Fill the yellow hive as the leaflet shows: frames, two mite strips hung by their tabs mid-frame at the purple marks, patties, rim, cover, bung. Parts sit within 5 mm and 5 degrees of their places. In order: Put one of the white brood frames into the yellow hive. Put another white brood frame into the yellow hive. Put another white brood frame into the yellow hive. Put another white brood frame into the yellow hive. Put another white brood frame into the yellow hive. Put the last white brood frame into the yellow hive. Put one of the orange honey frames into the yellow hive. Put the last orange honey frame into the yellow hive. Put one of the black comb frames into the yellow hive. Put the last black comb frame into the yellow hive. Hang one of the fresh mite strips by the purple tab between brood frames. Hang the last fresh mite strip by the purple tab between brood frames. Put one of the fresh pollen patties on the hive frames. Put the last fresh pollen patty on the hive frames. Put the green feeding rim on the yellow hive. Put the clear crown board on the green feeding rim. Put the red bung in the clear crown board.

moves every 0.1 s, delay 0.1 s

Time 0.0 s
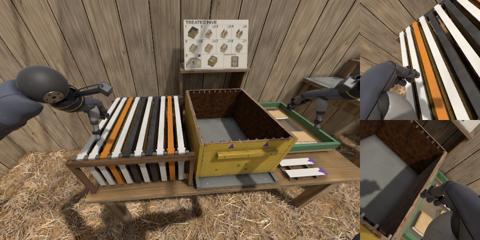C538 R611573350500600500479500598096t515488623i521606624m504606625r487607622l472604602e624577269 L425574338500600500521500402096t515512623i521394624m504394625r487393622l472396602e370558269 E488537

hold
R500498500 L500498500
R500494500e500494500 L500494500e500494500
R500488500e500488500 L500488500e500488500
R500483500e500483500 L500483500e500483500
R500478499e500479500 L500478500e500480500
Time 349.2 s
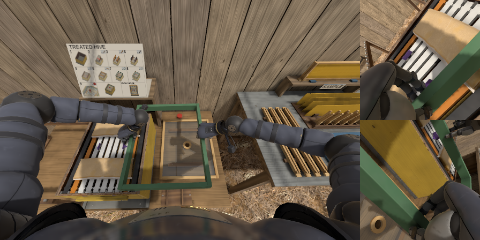C555 R522661336499595531400500496004t516534624i516560625m507545563r490543556l478542550e610584283 L423661332501599485599497487012t517468624i524439625m504442625r490457556l478458551e395566305 E500554

R445498496e467518520 L446498497e464498471
R445498496e464519518 L445498497e469494473
R445498496e461519517 L445499497e473491474
R445498496e459518515 L445499496t498458477e476492474
R445498496e456516513 L445498496e478492475
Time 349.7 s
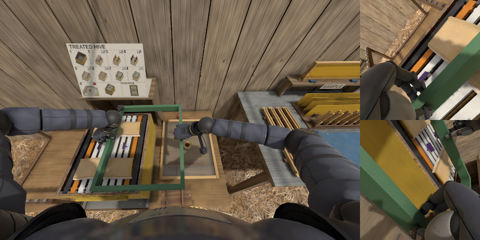C555 R492661334499595531400500496004t516534624i516560625m507545563r490543556l478542550e591593294 L394661331501599485599497487012t517468624i524439625m504442625r490457556l478458551e377562290 E500554

R445498496e454514512 L446498497e480495475
R445498496e453512510 L446498497e481501472
R445497496e452509508 L446499497
R446498496e451507506 L446499497
R450501496e452505503 L450501497t497458477
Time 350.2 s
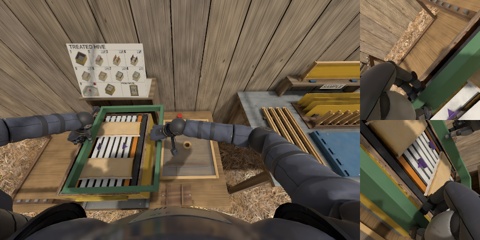C555 R463661332499595531400500496004t516534624i516560625m507545563r490543556l478542550e566601300 L364662329501599485599497487012t517468624i524439625m504442625r490457556l478458551e367561276 E500554

R455504497e456504500 L456504498
R464506498e463503497 L465506499
R473507498e472502496 L473507500
R483505498 L483505500
R491503499 L491503500
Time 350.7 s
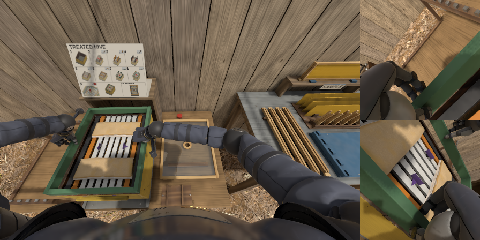C555 R443665331499595531400500496004t516534624i516561625m507545563r490543556l478542550e544603300 L344665328502599485599496487012t517468624i524439625m504442625r490457556l478458551e365562272 E500554

R496501499 L497500500
Lt496458476
hold
hold
R501503500501500501500 L502502499
R502508500502500501500 L502506499501501501500
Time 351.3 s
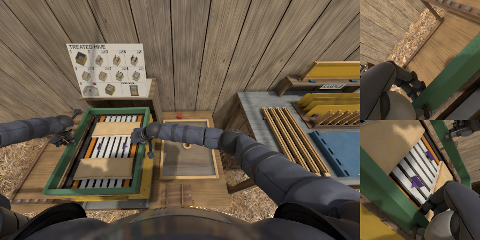C555 R441666331499595531400500496004t516534624i516561625m507545563r490543556l478542550e540603299 L342666328501599485599497487012t517468624i524439625m504442625r490457556l478458551e365562272 E500554

R502512500502500501500 L503509500502501501500
R502512500t505541477i509460475 L502509500
R501510499 L501508499
R500506499 L501506499
hold
